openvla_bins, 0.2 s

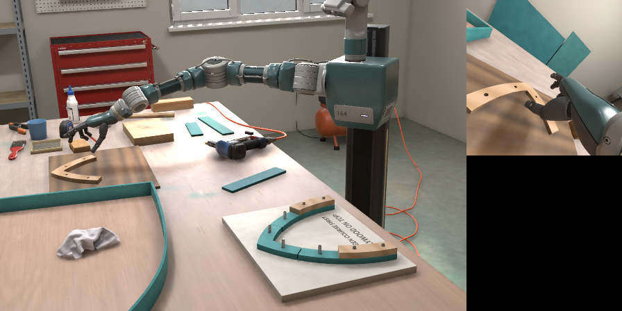R -488 -32 1968, -29 91 28, -95 -24 -20, 77, tips 49 37 121, 25 138 103, 4 120 123, -13 70 105, -25 62 93. Base. Camera 684, -4 -95 -32

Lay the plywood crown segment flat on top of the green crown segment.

128 136 131 128 128 128 205 129 128 128 128 129 128 128 128 128 128 132 130 127 132 129 128 128 128
